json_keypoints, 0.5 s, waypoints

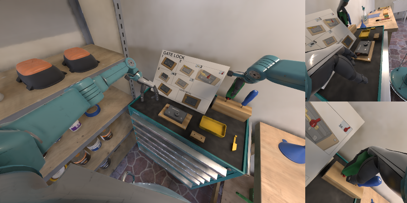R 658 -303 160, 3 -2 -100, 94 -34 4, 56, tips 15 11 124, 24 82 126, 7 82 126. L 538 156 92, -39 -16 -91, -37 93 0, 62, tips 15 -3 126, 19 -94 127, 4 -65 117. Base. Camera 107 21 544, 66 18 -73, 26 -97 0
{"right": {"points": [654.2, -300.2, 279.5, 621.9, -289.7, 158.2, 693.6, -316.0, 160.9], "thumb": [14.9, 11.0, 124.4], "index": [24.4, 82.5, 125.6], "middle": [6.5, 82.4, 125.8]}, "left": {"points": [585.0, 175.2, 201.0, 522.9, 193.8, 92.1, 553.4, 118.0, 92.4], "thumb": [15.3, -2.8, 126.0], "index": [19.2, -94.3, 126.7], "middle": [4.4, -64.7, 116.5]}, "base": [0.0, 0.0, 0.000]}

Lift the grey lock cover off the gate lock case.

{"right": {"points": [654.2, -300.2, 281.3, 621.7, -289.7, 160.0, 693.6, -316.1, 162.7], "thumb": [14.9, 10.7, 124.4], "index": [23.4, 82.5, 125.6], "middle": [6.5, 81.7, 125.8]}, "left": {"points": [584.7, 174.0, 201.6, 515.8, 208.4, 92.8, 560.1, 101.2, 92.7], "thumb": [15.0, 9.6, 123.8], "index": [23.8, -103.5, 124.8], "middle": [6.1, -101.0, 124.8]}, "base": [-0.2, 0.0, 0.000]}
